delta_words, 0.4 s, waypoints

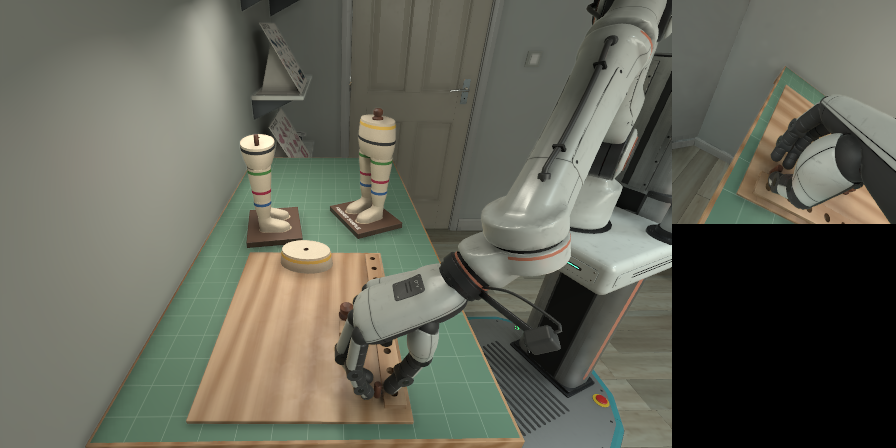R 67 451 319, -7 100 -1, -100 -7 4, 14, tips 22 50 176, 34 85 177, 9 85 177, -14 57 92, -31 55 83. Base. Camera 492, 0 50 87, 100 -1 0

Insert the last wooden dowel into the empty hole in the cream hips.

R down 2 cw 1 open 1t500499501i500497501m500498501r500500502l501500502 B500500500
